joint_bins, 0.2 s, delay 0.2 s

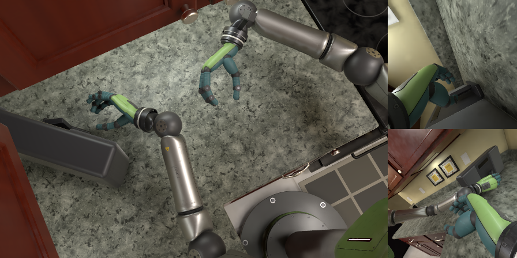R joints 72 11 -57 44 136 -90 -7, 562 39 1130, -85 44 -27, 44 89 7, 40, tips 15 19 124, 21 74 125, 4 74 126, -13 75 122, -28 77 109. L joints 51 19 -41 68 -19 -61 -15, 780 302 996, 38 85 -36, -90 43 6, 36, tips 9 -24 124, 21 -75 125, 4 -76 125, -13 -98 122, -28 -100 105. Camera 363 323 2127, 19 -17 -97, -68 -74 0

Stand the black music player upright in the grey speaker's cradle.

128 128 128 128 128 128 128 108 128 128 128 128 128 128 128 128 128 128 128 128 128 128 128 128 127 128 130 128 126 128 93 128 128 128 128 128 128 128 128 128 128 128 128 128 128 128
